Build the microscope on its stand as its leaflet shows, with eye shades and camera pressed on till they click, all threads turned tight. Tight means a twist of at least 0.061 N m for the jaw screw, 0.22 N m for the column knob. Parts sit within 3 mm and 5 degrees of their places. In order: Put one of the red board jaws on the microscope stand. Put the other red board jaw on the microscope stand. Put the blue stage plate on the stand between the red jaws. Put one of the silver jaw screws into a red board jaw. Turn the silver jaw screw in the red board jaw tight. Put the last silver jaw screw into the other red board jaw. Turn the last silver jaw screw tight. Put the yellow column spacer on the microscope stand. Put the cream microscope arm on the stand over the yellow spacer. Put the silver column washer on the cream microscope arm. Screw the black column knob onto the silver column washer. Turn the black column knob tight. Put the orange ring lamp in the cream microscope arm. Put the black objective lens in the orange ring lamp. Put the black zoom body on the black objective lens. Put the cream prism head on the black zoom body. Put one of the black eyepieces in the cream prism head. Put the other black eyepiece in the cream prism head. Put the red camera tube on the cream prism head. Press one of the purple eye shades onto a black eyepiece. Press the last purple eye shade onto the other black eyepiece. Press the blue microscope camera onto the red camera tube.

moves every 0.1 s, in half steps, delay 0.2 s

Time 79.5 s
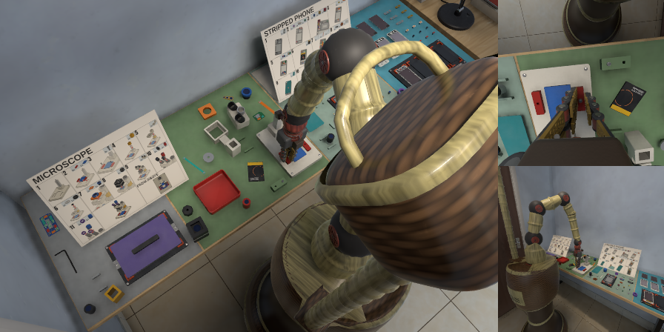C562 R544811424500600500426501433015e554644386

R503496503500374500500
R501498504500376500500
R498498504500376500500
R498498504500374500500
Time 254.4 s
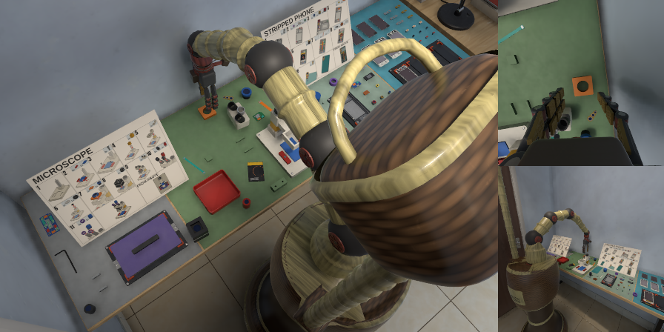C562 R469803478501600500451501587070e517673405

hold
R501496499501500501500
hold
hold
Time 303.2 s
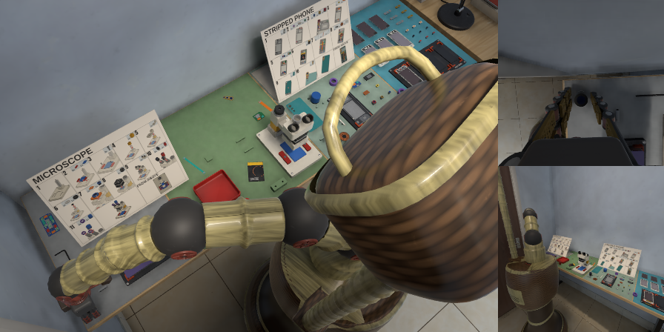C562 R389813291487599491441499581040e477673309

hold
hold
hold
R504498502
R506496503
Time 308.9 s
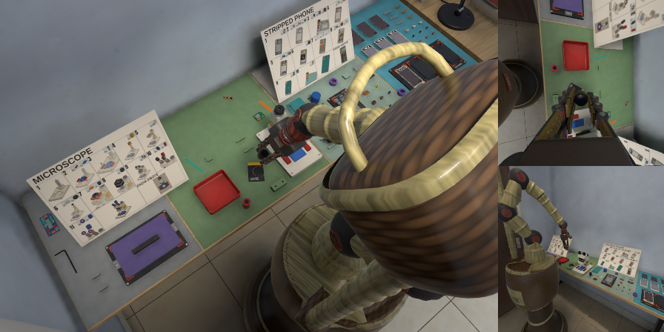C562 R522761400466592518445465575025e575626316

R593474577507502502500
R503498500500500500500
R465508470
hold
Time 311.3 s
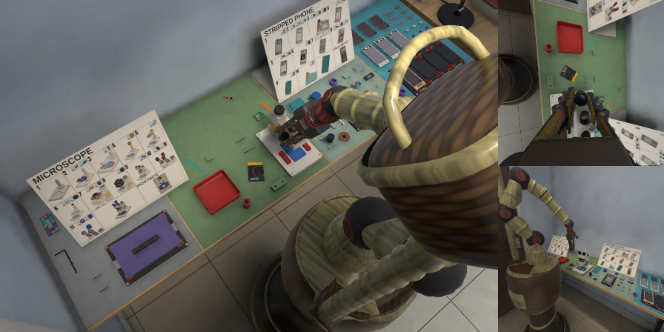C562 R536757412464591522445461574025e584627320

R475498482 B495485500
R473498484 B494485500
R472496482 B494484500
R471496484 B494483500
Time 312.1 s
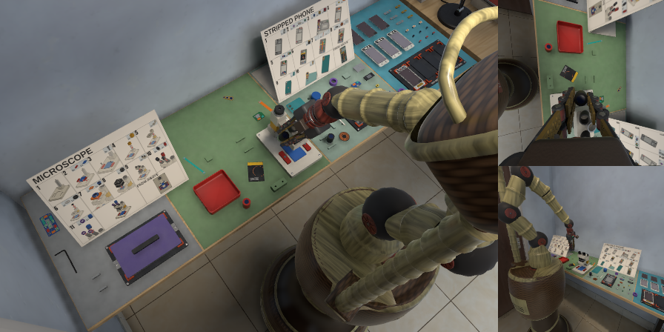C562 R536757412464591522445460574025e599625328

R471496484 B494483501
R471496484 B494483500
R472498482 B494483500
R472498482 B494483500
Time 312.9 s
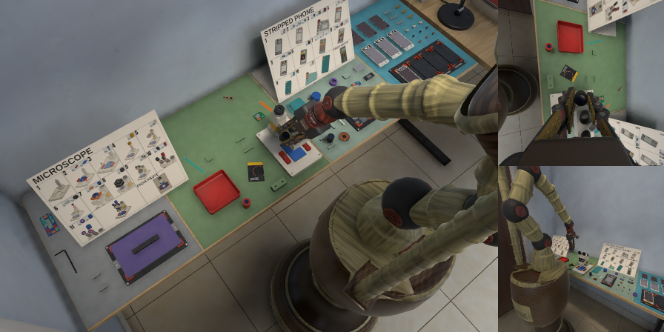C562 R536756412463590522445460574025e611623338

R478496485 B495486500
R478496485 B495486500
R478496488 B496487500
R479498490 B496488500
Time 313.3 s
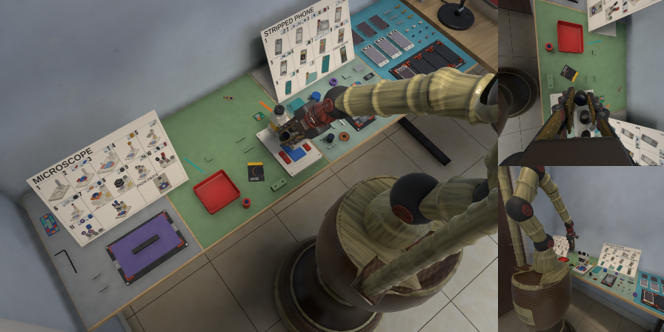C562 R536756412463590522445460574025e616622343

R482496490 B496489500
R483496488 B496489500
R486496488 B496490500
R488496490 B497491500
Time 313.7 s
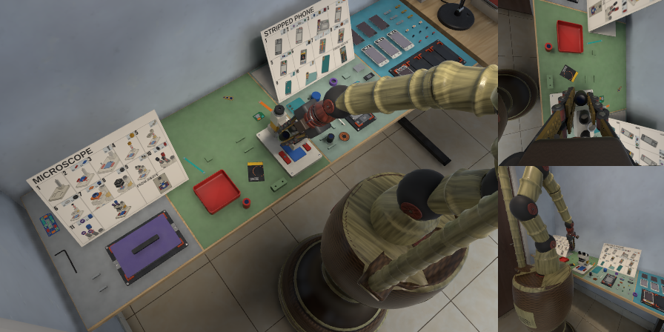C562 R536757412463590522445460574025e618621348

R487496493 B497492500
R489496494 B498493500
R492498494 B498495500
R494498494 B499496500
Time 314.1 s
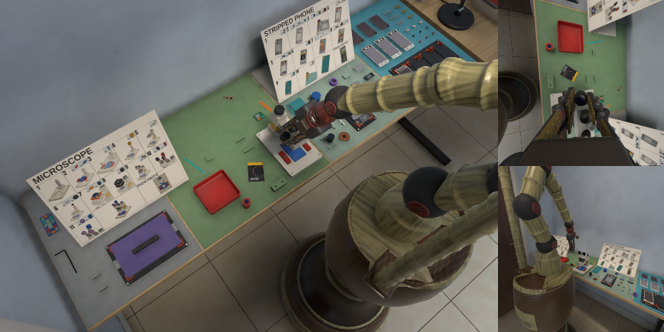C562 R537757412463590522445460574025e620620350

B499497500
R500496497 B499498500
R501496499
R501496499
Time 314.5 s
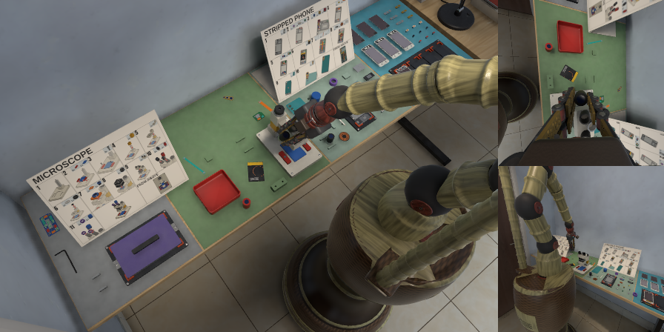C562 R537757412463590522445460574025e621620352

hold
hold
hold
R507496502
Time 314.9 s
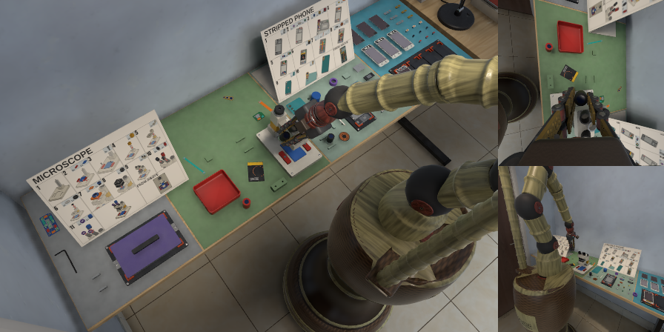C562 R536757412463590522445460574025e621620352

R524492513
R542488529501500501500
R556486544504502502500
R558492547
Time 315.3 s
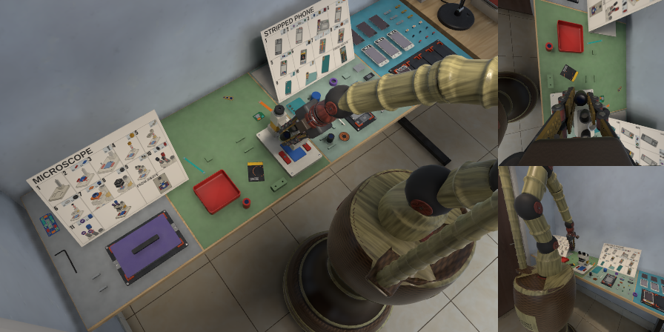C562 R539756414463590521445460574025e623621350

R546504542504502499500
R528516532
R511512520
hold
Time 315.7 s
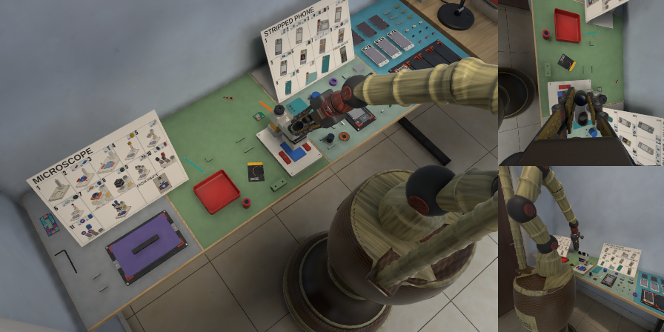C562 R549756422462590524446458573025e624623348

hold
hold
R504498499
hold
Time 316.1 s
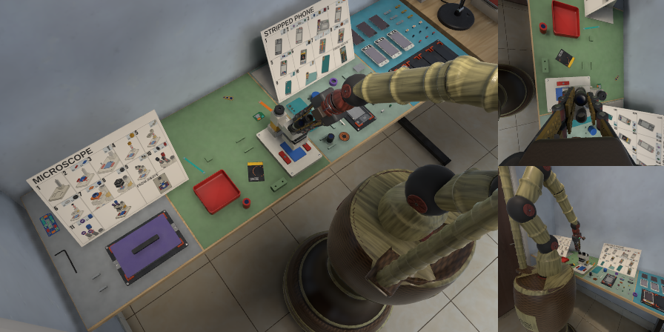C562 R549757424463590524446458573025e624623348

R503502500501500501500
R503504500
R503504500501502501500
R501502501
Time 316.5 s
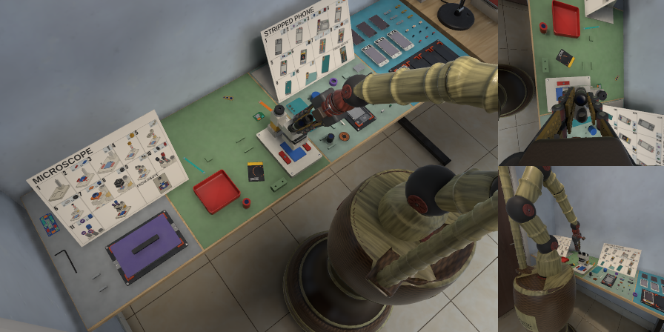C562 R549758424463589525446458573025e624624348

R501504501
R500504503
R501502501
R503500500
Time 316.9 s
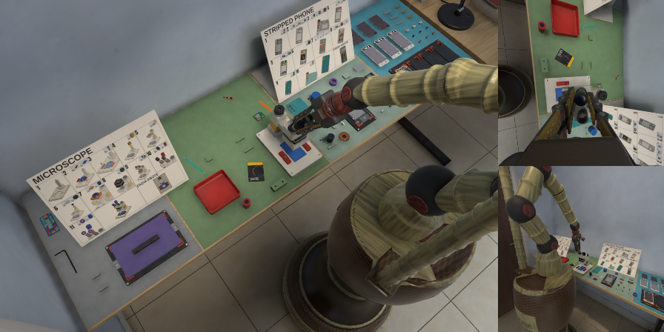C562 R549759424463589525447457573025e623624349

hold
hold
R500506503
R498514507
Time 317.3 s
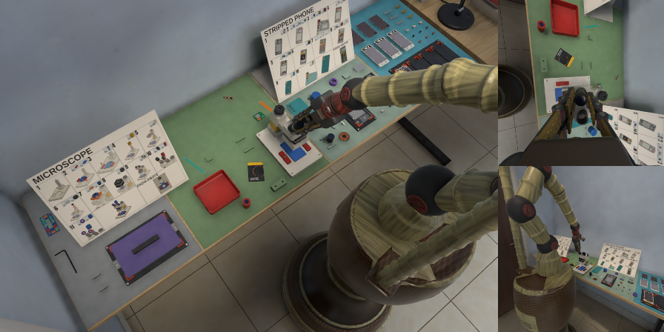C562 R549760425463589525447457573025e623625349

R498516507
R500512506
hold
hold
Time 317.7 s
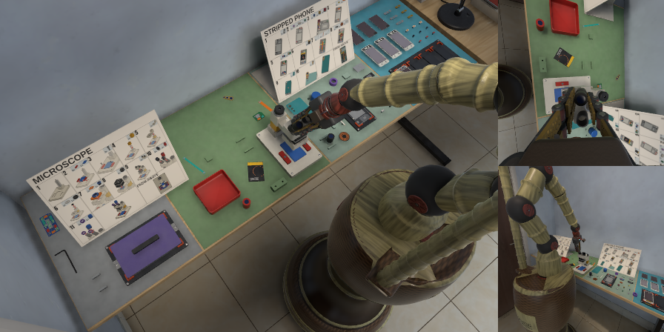C562 R548763426463589525447457573025e621626352

hold
R503498500500498500511
hold
R503498500500500500500
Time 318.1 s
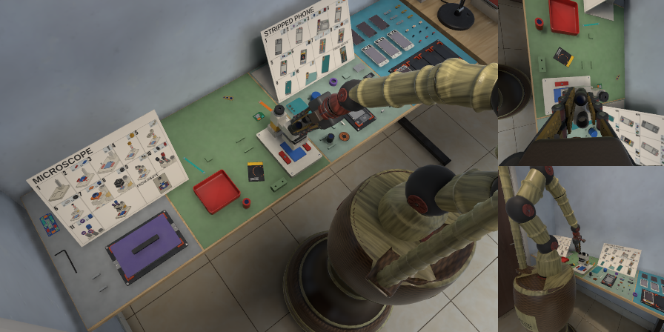C562 R548763426463589525447457573025e621627352

hold
hold
hold
hold
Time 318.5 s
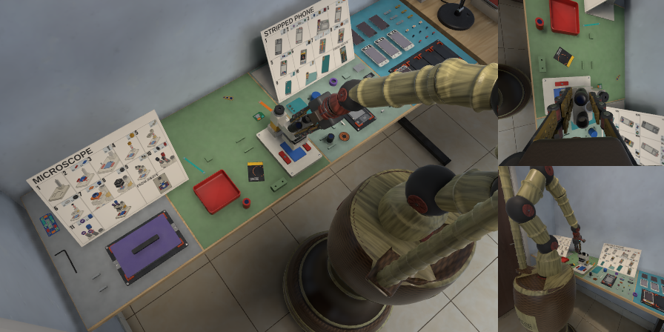C562 R548763426463589525447457573036e621627352

hold
R513476493499500501504
R521456491497506503500
R527450496489528505500
R525460506476550509500
R524476513469564511500
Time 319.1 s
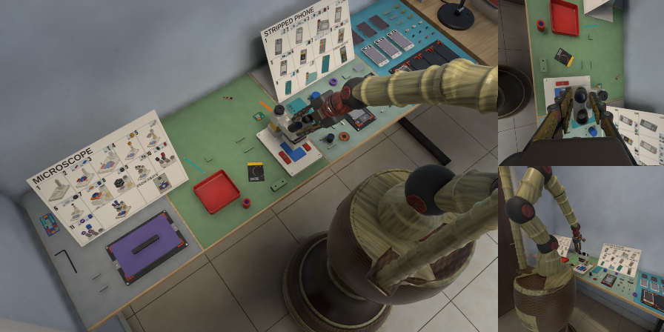C562 R550758425462589525450457575038e625624347

R524488516466570511500
R525496515467574509500
R525496515470574509500
R528498512470574509500
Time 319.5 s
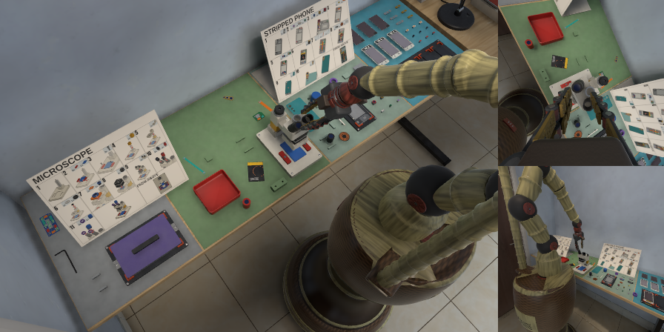C562 R554754427466591522486471595040e623620349

R528500512472574508500
R527500513473574506500
R525502515473574506500
R525502515473576506500
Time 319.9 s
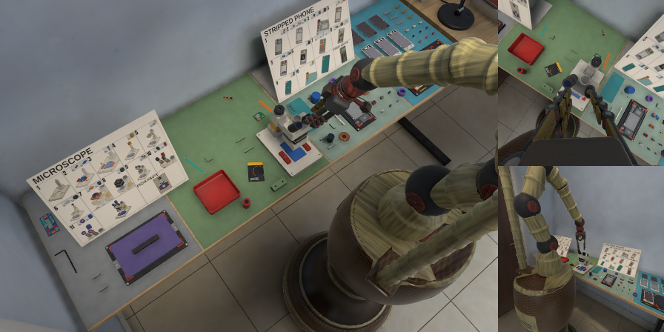C562 R560754430471594519544495590040e620616354

R527502513474576505500
R527502513477576505500
R527504513479576504500
R525504512479576504500
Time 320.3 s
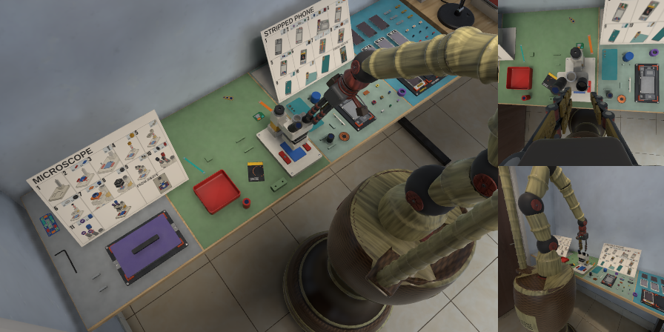C562 R565755433476596515583512554040e618615358

R525504512479576504500
R525506515480578502500
R527508513482578501500
R527508513483578500500
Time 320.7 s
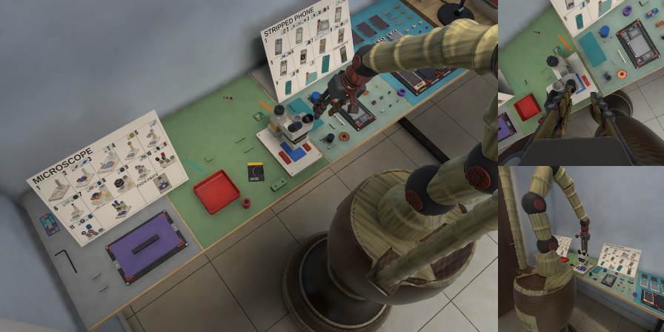C562 R570756436481597512598519501040e616614362

R524508513484578501500
R525514512486578500500
R525518512484578498500
R527524513486578497500
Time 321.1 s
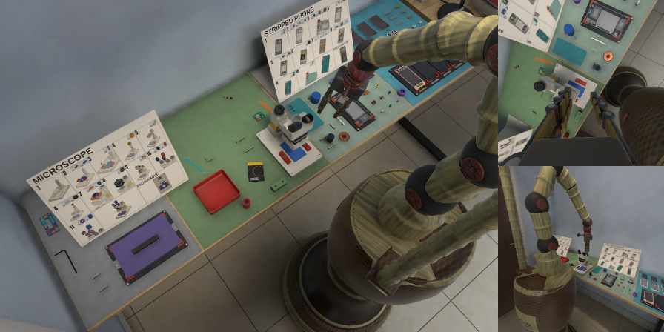C562 R574758439486599509586517453040e615614366

R524528513487580498500
R524534513489580497500
R524538513492578497500
R525552512493576496500
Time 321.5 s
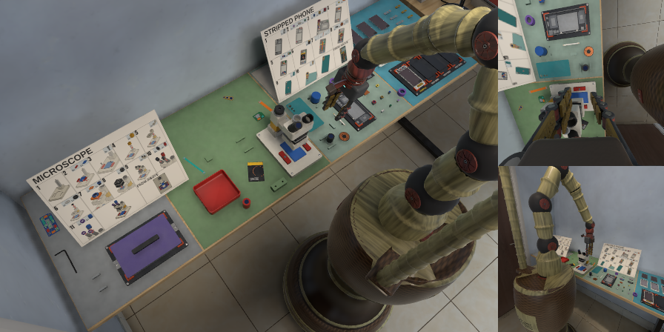C562 R579764441491599505548509413040e612616374

R524566510493574496500
R521582510494568494500
R518592510496558496500
R514604503497544497500
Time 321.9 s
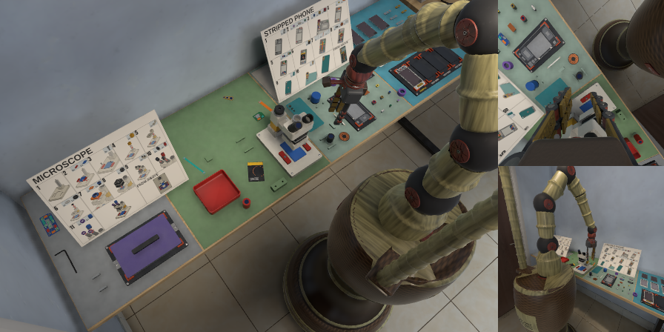C562 R584777445496600502489501401040e607622390

R508602503500528497500
R506584500500516497500
R501556499
R503526497503502500500
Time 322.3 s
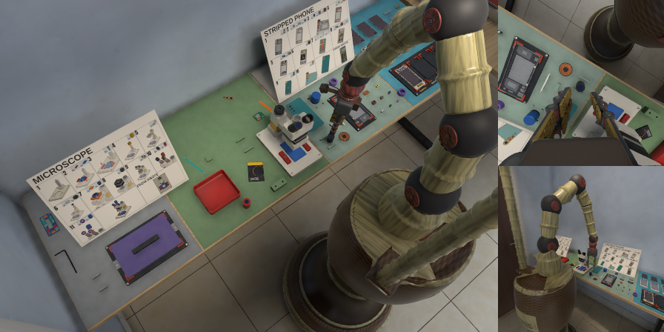C562 R586798446499600500462500408040e601634407

R502506496
hold
hold
hold
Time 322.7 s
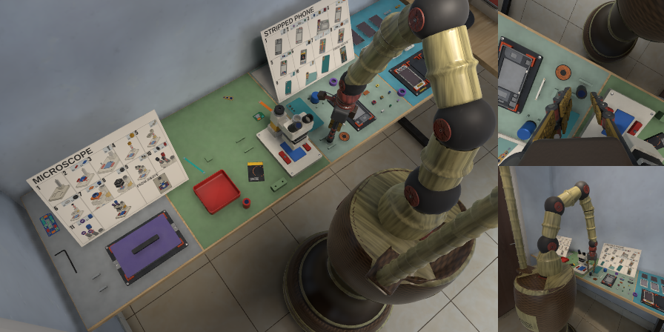C562 R587804446500600500460500408040e601637409

hold
R499498499
hold
hold
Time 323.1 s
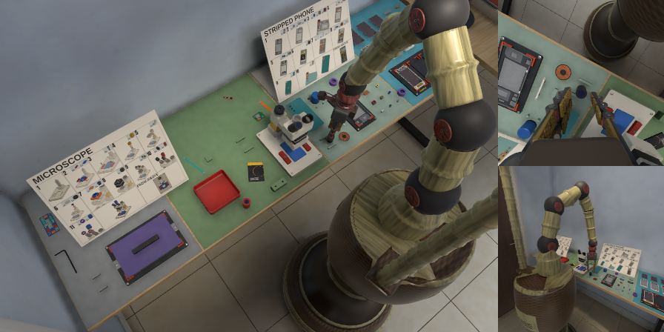C562 R586804446500600501460500408040e600637409

hold
R502514496
R503532494499500499500
R504540496
R501534499
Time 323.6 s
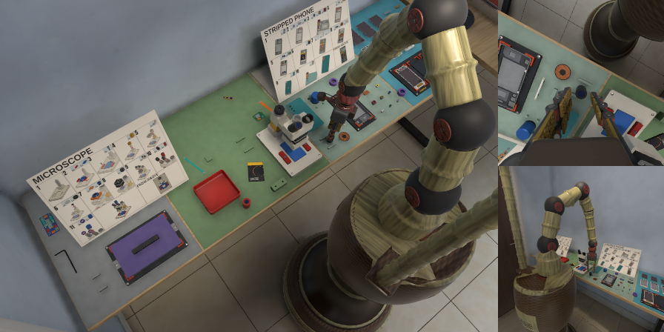C562 R586807446500600500460500408040e599639412

R501518499
hold
hold
hold
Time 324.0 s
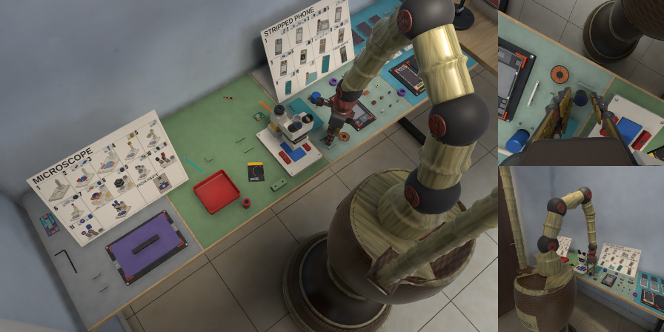C562 R587812446500600500460500408040e598643415

hold
hold
R499498499500500500460
hold
hold
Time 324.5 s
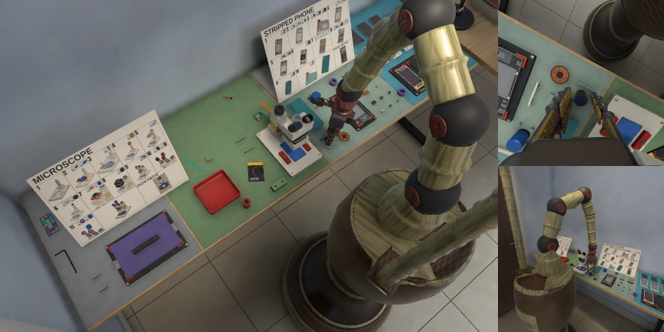C562 R586812446500600500460500408040e598643415

hold
hold
hold
hold
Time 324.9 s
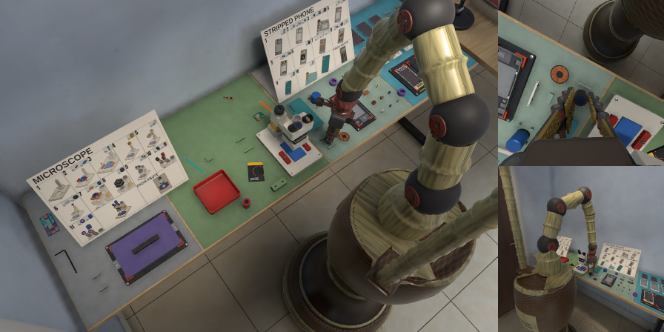C562 R586812446500600500460500408026e598643415

hold
hold
hold
R501496499
